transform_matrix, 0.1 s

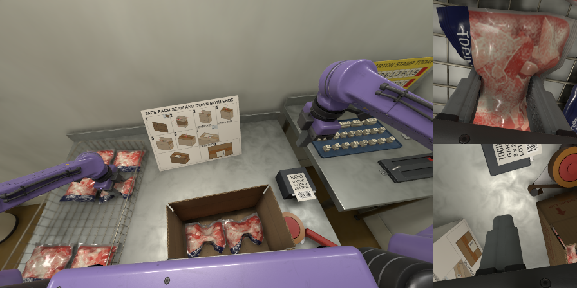R 403 -288 327, 0 0 -100, -100 0 0, 0. L 427 407 28, 1 0 -100, 100 -7 1, 52. Base. Head -4 54. Camera 123 -5 732, 58 -4 -81, -7 -100 0
right matrix: 0.002 -1.000 -0.004 0.403 -1.000 -0.002 0.000 -0.288 0.000 0.004 -1.000 0.327; gripper: 0.000
left matrix: 0.065 0.998 0.006 0.427 0.998 -0.065 0.003 0.407 0.003 0.006 -1.000 0.028; gripper: 0.052
base: 0.000 0.000 0.000
head: -0.069 0.944

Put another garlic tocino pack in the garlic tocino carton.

right matrix: 0.002 -1.000 -0.004 0.402 -1.000 -0.002 0.001 -0.288 -0.001 0.004 -1.000 0.327
left matrix: 0.065 0.998 0.004 0.427 0.998 -0.065 0.003 0.407 0.003 0.004 -1.000 0.085; gripper: 0.044
